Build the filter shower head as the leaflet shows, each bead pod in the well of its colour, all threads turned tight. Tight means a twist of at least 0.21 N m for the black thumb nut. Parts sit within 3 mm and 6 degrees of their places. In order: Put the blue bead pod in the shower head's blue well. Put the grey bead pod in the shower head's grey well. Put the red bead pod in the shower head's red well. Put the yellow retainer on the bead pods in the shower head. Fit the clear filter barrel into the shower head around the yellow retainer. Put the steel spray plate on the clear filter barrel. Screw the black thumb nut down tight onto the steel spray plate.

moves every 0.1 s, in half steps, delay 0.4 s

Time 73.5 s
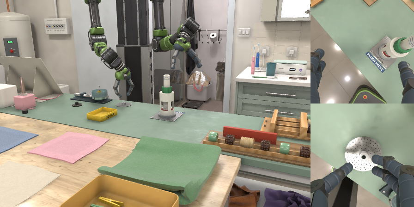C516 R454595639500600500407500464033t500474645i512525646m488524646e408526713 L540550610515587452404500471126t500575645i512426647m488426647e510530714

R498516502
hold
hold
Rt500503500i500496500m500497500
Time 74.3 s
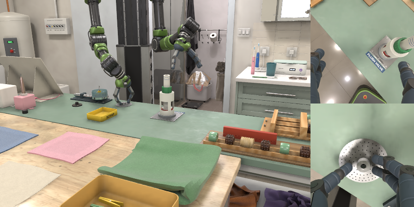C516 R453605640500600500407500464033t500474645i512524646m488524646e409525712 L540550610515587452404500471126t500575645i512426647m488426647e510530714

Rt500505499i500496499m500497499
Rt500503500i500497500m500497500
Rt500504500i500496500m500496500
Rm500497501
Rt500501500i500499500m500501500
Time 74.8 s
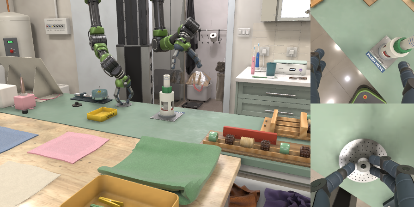C516 R453605640500600500407500464023t500479646i512520646m488520646e409525712 L540550610515587452404500471126t500575645i512426647m488426647e510530714

Rt500504498i500497499m500498499
Rt500507497i500495498m500495498
Rt500506497i500496498m500496498
Rt500506498i500494498m500495498
hold
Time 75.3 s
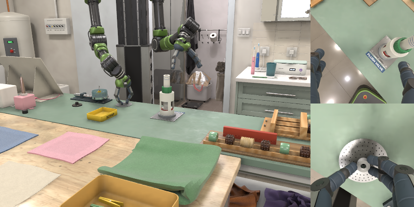C516 R453605640500600500407500464017t500483645i512517647m488517646e409525712 L540550610515587452404500471126t500575645i512426647m488426647e510530714

Rm500495499
hold
hold
R500476502
R497452505498502498500
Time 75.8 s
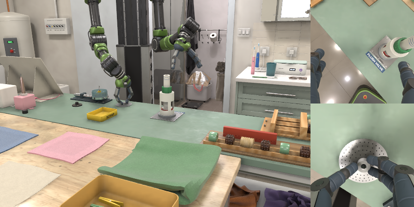C516 R453605640500600500407500464015t500484645i512516646m488516646e409525712 L540550610515587452404500471126t500575645i512426647m488426647e510530714

R483426515491508494500
R468414526484516490500t500507498
R451414539476522487500m500494498
R441418545473526484500i500494498
R432426549475530484500
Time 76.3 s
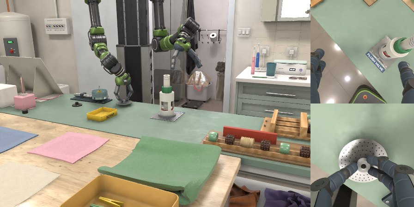C516 R453598640501600498406501466015t500484645i512516646m488516646e407526715 L540550610515587452404500471126t500575645i512426647m488426647e510530714

R426428550480534488500
R422434549495536495500
R418444548510536500500
R415462545523534505500
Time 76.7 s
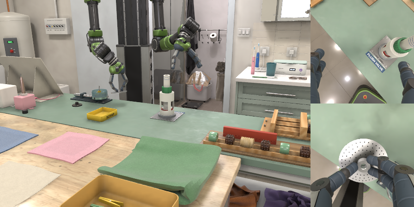C516 R444583647509598483402505479015t500484645i512516646m488516646e400530736 L540550611515587452404500471126t500575645i512426647m488426647e510530714

R411484543531530509500
R416508538529524508500
R427528534525520507500
R450536524517512506500
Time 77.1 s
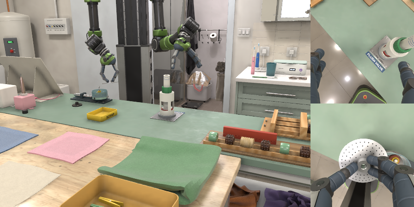C516 R430573655507598483400507501015t500484645i512516646m488516646e397530749 L540550611515587452404500471126t500575645i512426647m488426647e510530714

R472534515511508504500
R491522506
hold
R500502502
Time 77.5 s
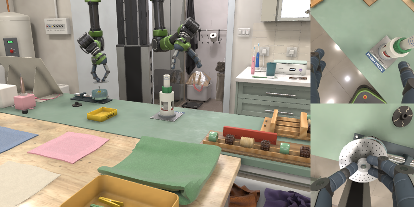C516 R416577661502600498401502515015t500484645i512516646m488516646e398530750 L540550610515587452404500471126t500575645i512426647m488426647e510530714

hold
hold
R500500502
R500502502
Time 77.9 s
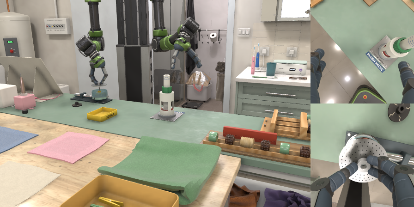C516 R415580661500600500401500516015t500484645i512516646m488516646e398530750 L540550610515587452404500471126t500575645i512426647m488426647e510530714

R500506502
R500508502
R500510502
R500512502
R500512502
R500512502
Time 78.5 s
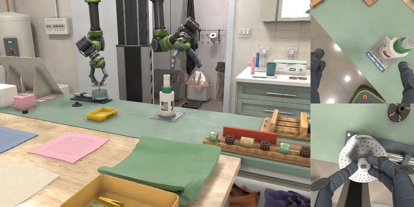C516 R415580661500600500401500516015t500484645i512516646m488516646e398530750 L540550611515587452404500471126t500575645i512426647m488426647e510530714

R500512502
R500512502
R500512502
R498512502
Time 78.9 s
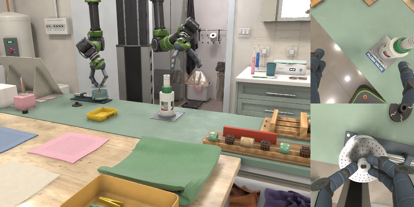C516 R415583661500600500401500516015t500484645i512516646m488516646e398530750 L540550610515587452404500471126t500575645i512426647m488426647e510530714

R498512502
R500510502
R500510502
R500512502
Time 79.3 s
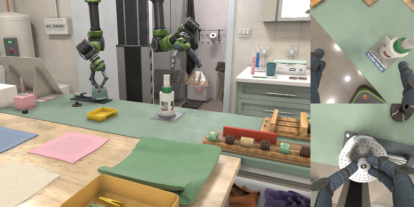C516 R415585661500600500401500516015t500484645i512516646m488516646e398530750 L540550610515587452404500471126t500575645i512426647m488426647e510530714

R500510502
hold
hold
hold
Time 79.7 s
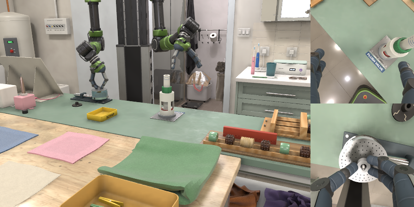C516 R415587661500600500401500516015t500484645i512516646m488516646e398530750 L540550611515587452404500471126t500575645i512426647m488426647e510530714

Rt500503499i500497499m500497499
Rt500499500i500499500m500499500
Rt500498500i500502500m500502500
Rt500498500i500503500m500503500
Rt500497500i500504500m500504500
hold
Rt500497500
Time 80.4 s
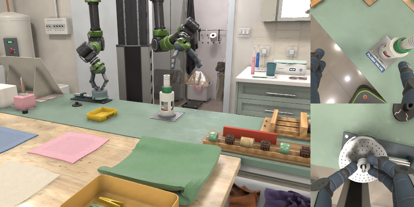C516 R415588661500600500401500516017t500482645i512517646m488517646e398530750 L540550611515587452404500471126t500575645i512426647m488426647e510530714

Ri500502500m500501500
R500488502t500493500i500507500m500506500
R500464502m500506500
R488440498496504499500
R471426492490512498500t500498500
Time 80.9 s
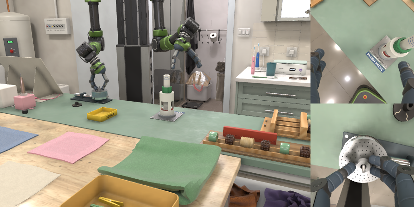C516 R415588661500600500401500516025t500479645i512520646m488521646e398530750 L540550610515587452404500471126t500575645i512426647m488426647e510530714

R447426481484522499500
R429434471478530497500m500501500
R418446464474534499500
R414460461472536498500
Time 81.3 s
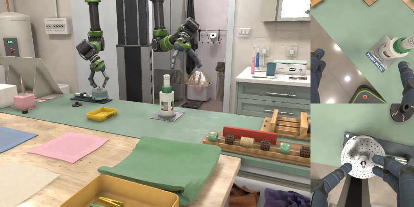C516 R414581661500600499402501517037t500472645i512527646m488526646e399530751 L540550610515587452404500471126t500575645i512426647m488426647e510530714

R417470460472538498500
R421478457474538499500
R424484455476540499500
R426490454478540499500
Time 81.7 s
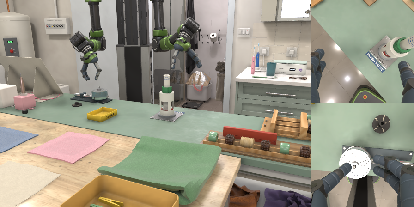C516 R402570655501599485406506534038t500472645i512527646m488527646e401530753 L540550611515587452404500471126t500575645i512426647m488426647e510530714

R426494452480542498500
R427498450485542495500
R427500448490544492500
R426500445494544491500
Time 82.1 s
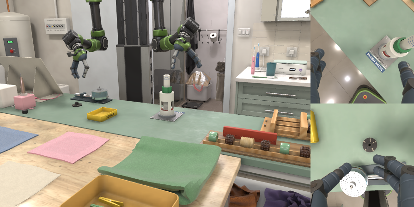C516 R388567646497596471417514554038t500472645i512527646m488527646e402530753 L540550611515587452404500471126t500575645i512426647m488426647e510530714

R425498447494544491500
R425498449494544491500
R424498453494544491500
R424498455494544491500
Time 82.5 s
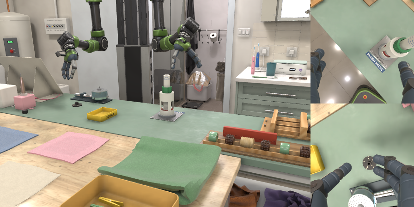C516 R375566637492593464434522572038t500472645i512527646m488527646e401530747 L540550611515587452404500471126t500575645i512426647m488426647e510530714

R422498455496544489500
R419500456498544489500
R419504458502544488500
R418510460507542487500
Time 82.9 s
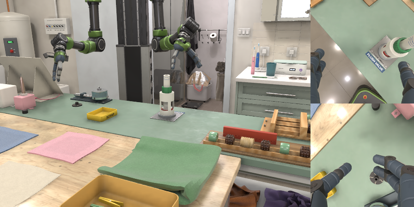C516 R361566627489593464458528586038t500472645i512527646m488527646e397531739 L539550610515587452404500471126t500575645i512426647m488426647e510530714

R418514462514540484500
R419522467518538483500
R423530469520538484500
R426544472522536484500
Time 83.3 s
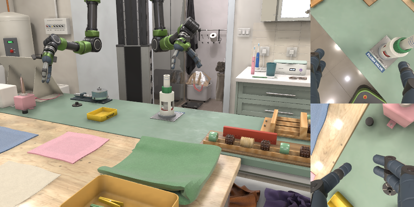C516 R347567619486594467484530594038t500472645i512527646m488527646e391529728 L539550611515587452404500471126t500575645i512426647m488426647e510530714

R434560476524536485500
R443580480524534483500
R458590487521530486500
R475592493517524489500
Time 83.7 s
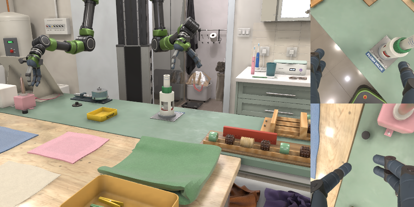C516 R333572613490598481510520597038t500472645i512527646m488527646e382525714 L539550610515587452404500471126t500575645i512426647m488426647e510530714

R490572500511518494500
R498540502
hold
R502500502500500500500
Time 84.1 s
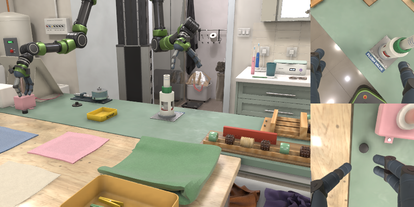C516 R323586610498600496531504595038t500472645i512527646m488527646e374518701 L539550610515587452404500471126t500575645i512426647m488426647e510530714

hold
hold
R500520502
R500538502
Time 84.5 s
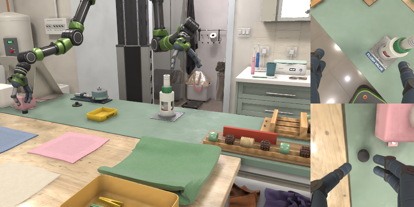C516 R322594609500600500536500593038t500472645i512527646m488527646e372516698 L539550611515587452404500471126t500575645i512426647m488426647e510530714

R499550504
R499544504
R500536502
R502526502
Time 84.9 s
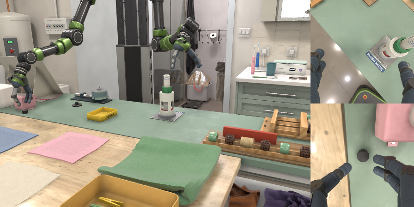C516 R322596610500600500536500593038t500472645i512527646m488527646e371515697 L539550611515587452404500471126t500575645i512426647m488426647e510530714

R502514502
hold
hold
Rt500504500i500497500m500496500
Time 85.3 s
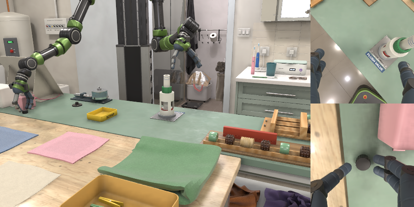C516 R322604610500600500536500593038t500472645i512527646m488527646e369512694 L539550610515587452404500471126t500575645i512426647m488426647e510530714

Rt500510500i500490500m500490500
Rt500503500i500498500m500498500
Rt500502500i500498500m500498500
Rt500504500i500496500m500495500
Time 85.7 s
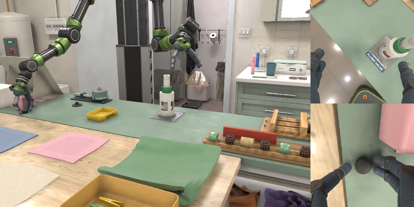C516 R322605610500600500536500593038t500472645i512527646m488527646e369512693 L539550611515587452404500471126t500575645i512426647m488426647e510530714

Rm500495500
Rm500496500
Ri500499499m500499499
Rt500505498i500497499m500497499
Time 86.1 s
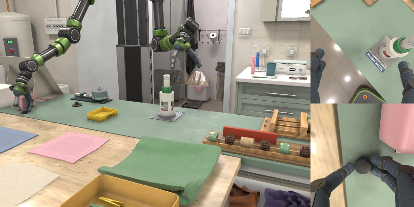C516 R322605610500600500536500593027t500478645i512522646m488522646e369512693 L539550611515587452404500471126t500575645i512426647m488426647e510530714

Rt500508497i500495498m500495498
R500498502
Rt500507497i500493498m500493498
Rt500507498
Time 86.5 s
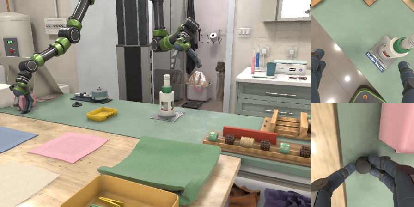C516 R322605610500600500536500593021t500481646i512520646m488519646e369512693 L539550611515587452404500471126t500575645i512426647m488426647e510530714

hold
hold
hold
hold
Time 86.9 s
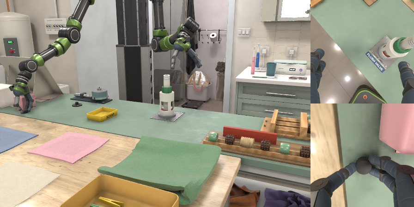C516 R322605610500600500536500593019t500483644i512519646m488518646e369512693 L539550611515587452404500471126t500575645i512426647m488426647e510530714

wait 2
R502474500
R504448499498496502500
R517422495491486504500
R532408493486476509500
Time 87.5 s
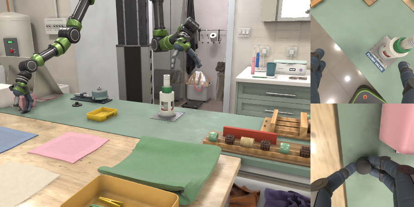C516 R322605610500600500536500593019t500482645i512519646m488518646e369512693 L539550611515587452404500471126t500575645i512426647m488426647e510530714

R548410494481470512500
R559422500479466514500
R565440512478464516500
R565452522478464516500
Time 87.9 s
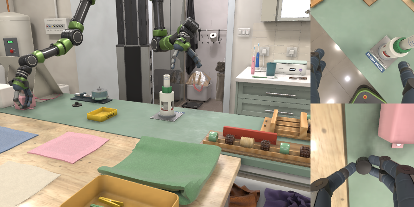C516 R324594609498600496530505595019t500482645i512519646m488518646e374518700 L539550610515587452404500471126t500575645i512426647m488426647e510530714

R565462532480464516500
R562468538480462516500
R560474543482462517500
R560478545486460516500
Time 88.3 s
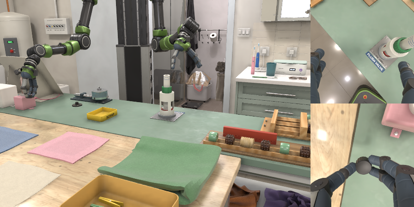C516 R335582609490598482508519598019t500482645i512519646m488518646e383525713 L539550611515587452404500471126t500575645i512426647m488426647e510530714

R559480547490460516500
R559480547492460517500
R559482549497458516500
R559482549501458513500
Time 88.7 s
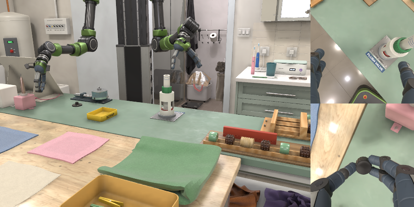C516 R346577616486594469483529594019t500482645i512519646m488518646e391529727 L539550611515587452404500471126t500575645i512426647m488426647e510530714

R559482549504458511500
R559484549506458511500
R559484549506458511500
R559482547506456511500
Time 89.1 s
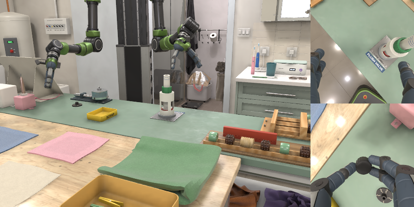C516 R356573624486592463457528586019t500482645i512519646m488518646e396530737 L539550611515587452404500471126t500575645i512426647m488426647e510530714

R561480548506456511500
R564480546506456511500
R568482545508458510500
R570486545511458506500
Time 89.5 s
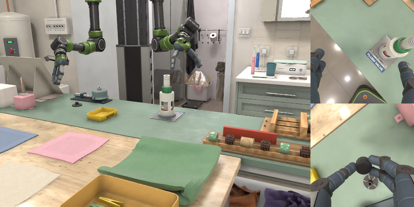C516 R367570632488592462434522572019t500482645i512519646m488518646e399531744 L539550611515587452404500471126t500575645i512426647m488426647e510530714

R571490542513458505500
R571494542518460504500
R571500540522462503500
R571504542524462501500
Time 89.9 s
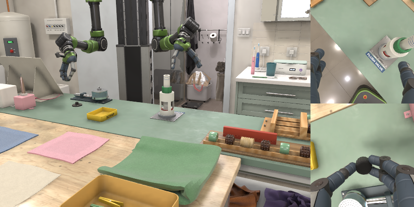C516 R379567640492593464416514553019t500482645i512519646m488518646e401530749 L540550611515587452404500471126t500575645i512426647m488426647e510530714

R573510542526462501500
R575516542526464501500
R578522545528466502500
R580528546529466500500
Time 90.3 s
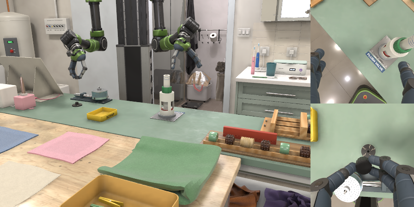C516 R392567648498596474406506533019t500482645i512519646m488518646e401530750 L540550611515587452404500471126t500575645i512426647m488426647e510530714

R576536545524470501500
R565542538520474500500
R545542528512482501500
R523536515508488500500
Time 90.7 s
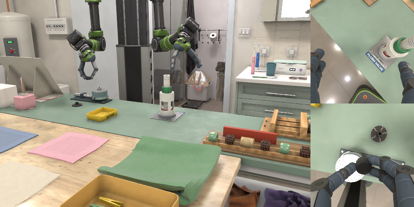C516 R406571656500599490401501512019t500482645i512519646m488518646e399530748 L540550610515587452404500471126t500575645i512426647m488426647e510530714

R509522508
hold
hold
hold
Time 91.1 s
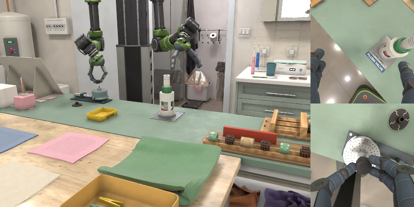C516 R415578661500600500400500499019t500482645i512519646m488518646e398530747 L540550610515587452404500471126t500575645i512426647m488426647e510530714

hold
hold
R498500502
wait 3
R499500504
R501502504497500505500
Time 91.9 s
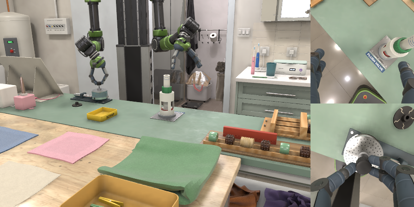C516 R415580661500600501400500498019t500482645i512519646m488518646e398530747 L540550611515587452404500471126t500575645i512426647m488426647e510530714

R503504505496500509500
R503508503498500510500
R502510502499500506500
R500512502
R500512502
R500512502
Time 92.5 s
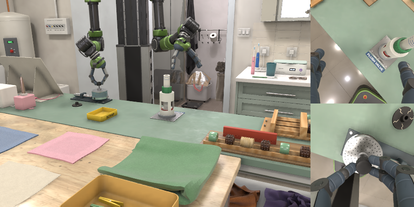C516 R415580661497600499400497498019t500482645i512519646m488518646e398530748 L540550610515587452404500471126t500575645i512426647m488426647e510530714

R500510502
R500506502
hold
hold
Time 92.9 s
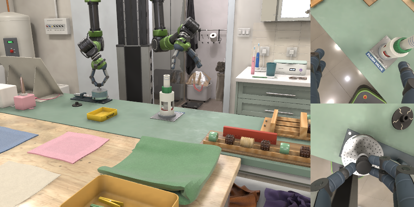C516 R415583661495600499400495498019t500482645i512519646m488518646e398530748 L540550610515587452404500471126t500575645i512426647m488426647e510530714

R498498502501512494500
R496496501500524490500i500492497
R496496499500540490500
R498496500499554494500t500508497i500493498
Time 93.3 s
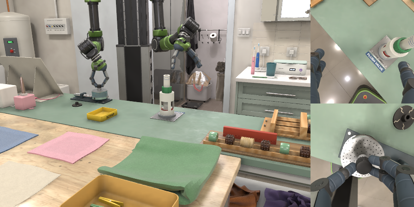C516 R415584661495600499400495498019t500483645i512519646m488518646e398530748 L539550611515587452404500471126t500575645i512426647m488426647e510530714

R498496502500578498500
R498498502500600500500t500508497
R498498502500616500500
R498498502498618500500
